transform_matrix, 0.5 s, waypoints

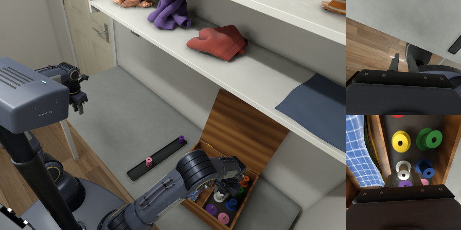R 424 -448 876, 0 0 -100, -13 -99 0, 38. L 361 317 1042, 0 0 -100, 0 -100 0, 23. Base. Camera -142 -393 1835, 65 28 -70, 48 -87 10
right matrix: 0.991 -0.134 -0.005 0.424 -0.134 -0.991 -0.003 -0.448 -0.004 0.004 -1.000 0.876; gripper: 0.038
left matrix: 1.000 -0.001 0.000 0.361 -0.001 -1.000 0.000 0.317 0.000 0.000 -1.000 1.042; gripper: 0.023
base: 0.000 0.000 0.000

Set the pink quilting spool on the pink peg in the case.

right matrix: 0.991 -0.133 -0.004 0.423 -0.133 -0.991 -0.003 -0.418 -0.004 0.004 -1.000 0.922
left matrix: 1.000 -0.001 0.000 0.361 -0.001 -1.000 -0.001 0.317 0.000 0.001 -1.000 1.042
